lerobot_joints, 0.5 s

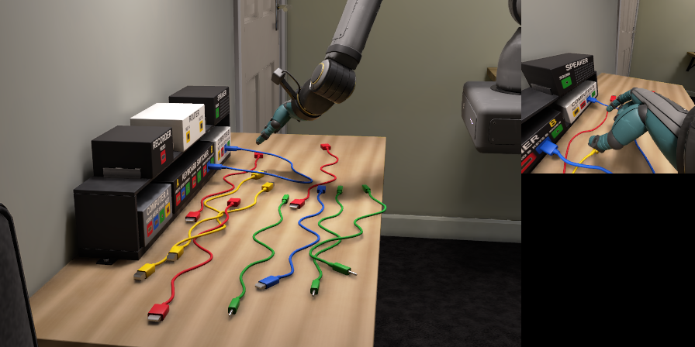R joints 3 55 26 105 71 -64 24, 562 28 847, 70 2 -72, 3 -100 1, 34, tips 13 8 104, 13 73 105, 5 37 62. Torso joints 580. Base. Camera 320 1387 1165, 17 -95 -28, -98 -18 -1
{"j1.pos": 3.2, "j2.pos": 54.6, "j3.pos": 25.7, "j4.pos": 105.5, "j5.pos": 71.0, "j6.pos": -64.3, "j7.pos": 24.2, "grip.pos": 42, "thumb_x.pos": 13.0, "thumb_y.pos": 8.3, "thumb_z.pos": 104.5, "index_x.pos": 12.9, "index_y.pos": 72.9, "index_z.pos": 105.4, "middle_x.pos": 5.4, "middle_y.pos": 37.0, "middle_z.pos": 61.9, "t1.pos": 580.3, "forward.pos": 0.0, "left.pos": 0.0, "turn_left.pos": 0.0}

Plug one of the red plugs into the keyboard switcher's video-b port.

{"j1.pos": -10.2, "j2.pos": 64.2, "j3.pos": 31.2, "j4.pos": 88.2, "j5.pos": 75.3, "j6.pos": -71.2, "j7.pos": 16.8, "grip.pos": 30, "thumb_x.pos": 12.9, "thumb_y.pos": 14.2, "thumb_z.pos": 104.5, "index_x.pos": 12.9, "index_y.pos": 64.1, "index_z.pos": 105.4, "middle_x.pos": 5.4, "middle_y.pos": 37.0, "middle_z.pos": 61.3, "t1.pos": 579.6, "forward.pos": 0.0, "left.pos": 0.1, "turn_left.pos": 0.0}
